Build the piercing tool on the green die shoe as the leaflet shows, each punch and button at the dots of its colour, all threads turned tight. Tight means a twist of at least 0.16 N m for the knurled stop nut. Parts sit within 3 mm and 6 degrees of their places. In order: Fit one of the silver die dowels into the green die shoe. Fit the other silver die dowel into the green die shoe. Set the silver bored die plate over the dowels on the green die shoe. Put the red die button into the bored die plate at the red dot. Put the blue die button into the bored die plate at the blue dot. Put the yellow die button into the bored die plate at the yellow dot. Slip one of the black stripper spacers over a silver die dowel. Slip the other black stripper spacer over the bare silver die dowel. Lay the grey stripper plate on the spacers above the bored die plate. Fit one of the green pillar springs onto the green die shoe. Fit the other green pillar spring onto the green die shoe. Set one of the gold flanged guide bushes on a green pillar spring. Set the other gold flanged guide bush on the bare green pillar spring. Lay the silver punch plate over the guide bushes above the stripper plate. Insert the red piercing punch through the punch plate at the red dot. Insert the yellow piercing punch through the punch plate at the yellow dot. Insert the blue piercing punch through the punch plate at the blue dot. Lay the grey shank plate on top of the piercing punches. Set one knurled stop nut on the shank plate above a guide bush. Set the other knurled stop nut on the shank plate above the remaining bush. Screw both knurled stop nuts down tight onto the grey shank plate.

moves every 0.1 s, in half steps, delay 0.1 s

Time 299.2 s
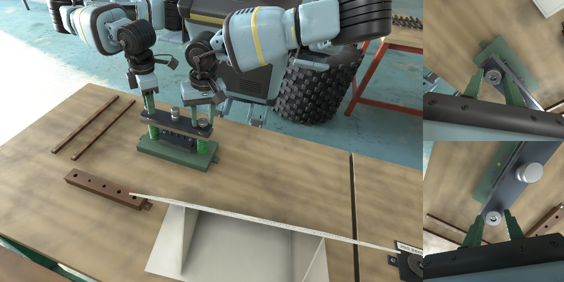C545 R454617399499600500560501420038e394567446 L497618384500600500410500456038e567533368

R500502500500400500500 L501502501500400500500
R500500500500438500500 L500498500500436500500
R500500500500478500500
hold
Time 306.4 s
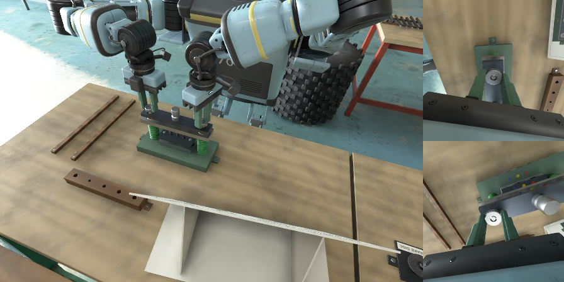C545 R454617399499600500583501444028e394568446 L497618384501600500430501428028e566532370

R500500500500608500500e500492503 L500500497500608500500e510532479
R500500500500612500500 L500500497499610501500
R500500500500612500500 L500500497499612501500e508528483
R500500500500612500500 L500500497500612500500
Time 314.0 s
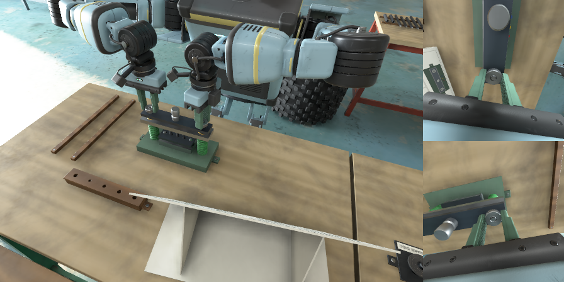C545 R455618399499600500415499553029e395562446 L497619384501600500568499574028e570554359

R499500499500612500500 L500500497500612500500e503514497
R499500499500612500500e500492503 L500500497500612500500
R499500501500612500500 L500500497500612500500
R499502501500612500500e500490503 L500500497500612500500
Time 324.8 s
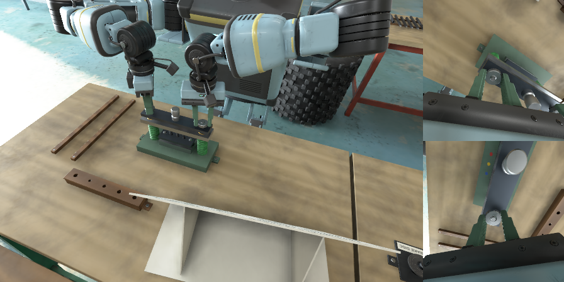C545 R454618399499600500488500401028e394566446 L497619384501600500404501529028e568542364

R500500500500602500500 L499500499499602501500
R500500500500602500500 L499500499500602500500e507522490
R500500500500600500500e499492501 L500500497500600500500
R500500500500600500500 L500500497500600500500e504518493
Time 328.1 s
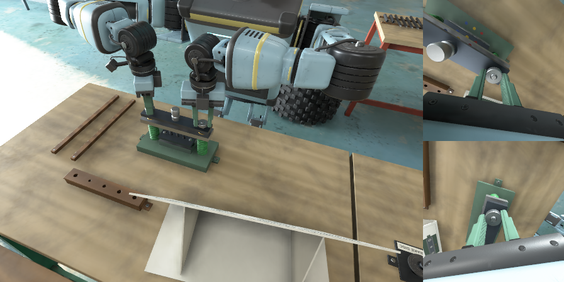C545 R455618399499600500485500599028e395561447 L497619384500600500600500497031e570558358

hold
L500500500500502500500
hold
hold
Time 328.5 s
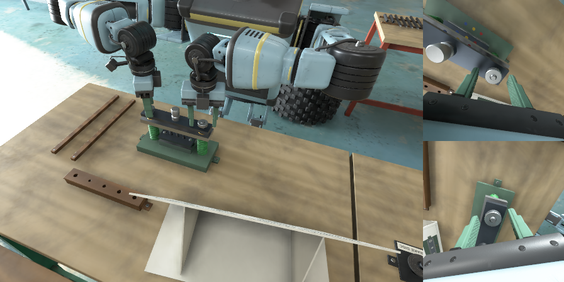C545 R454618399499600500487500599055e395561447 L498619384501600500600499496055e570558358

R501488499500498500500 L500488500
R501464499500496500500 L499466499500498500500
R492448509 L514448500500496500500
R475442529 L540440505e538462504
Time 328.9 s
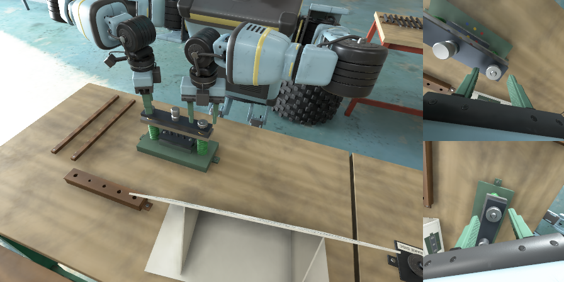C545 R453610400499600500485500599055e395558448 L500611384500600500600500497055e571555359

R455454552 L567454512
R437474570 L591476516
R428492580 L606494517
R425496583500500503500e473524622 L612496517e606498506
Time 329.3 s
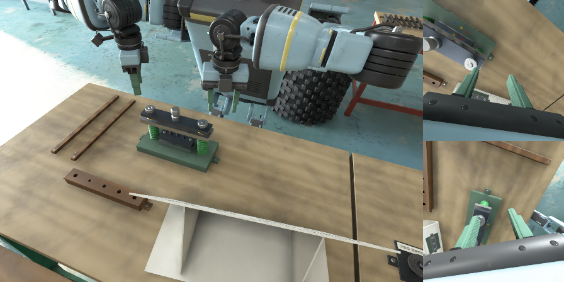C545 R442605414500600500485500599055e388560468 L517607387500600500600500497055e589552358

R436498574e485524611 L596498516
R454498556e493522582 L574498513
R469500534 L545500508
L518500501
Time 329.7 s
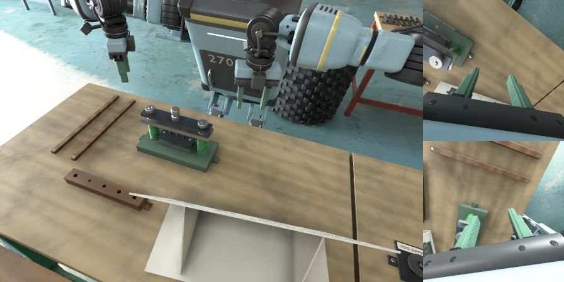C545 R431604426499600499485501599055e386564487 L533606389500600500600500498055e605552360

hold
R500500500
hold
hold
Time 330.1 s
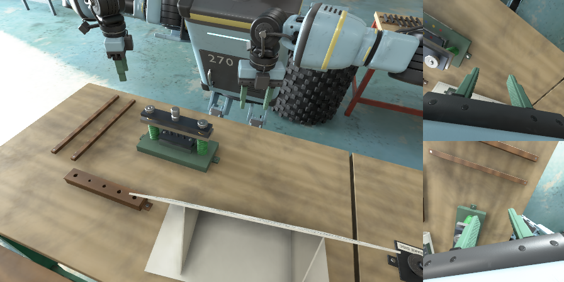C545 R431605427499600500485500599055e386564487 L533606389500600501600500497055e605552360

hold
hold
hold
hold
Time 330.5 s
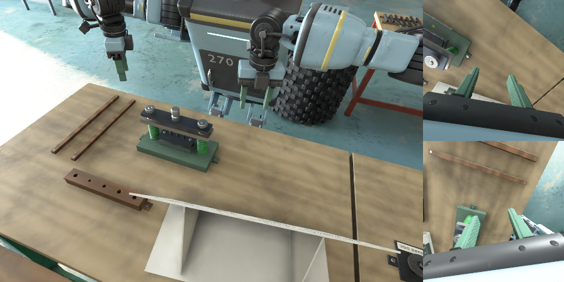C545 R431605427499600500485500599055e386564487 L533606389501600501600500497055e605552360

hold
hold
hold
hold
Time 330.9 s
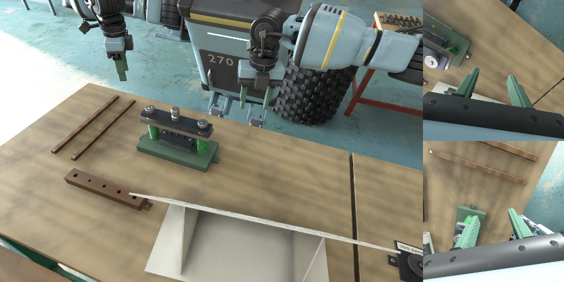C545 R431605427499600500485500599055e386564487 L533606389501600501600500497055e605552360

done
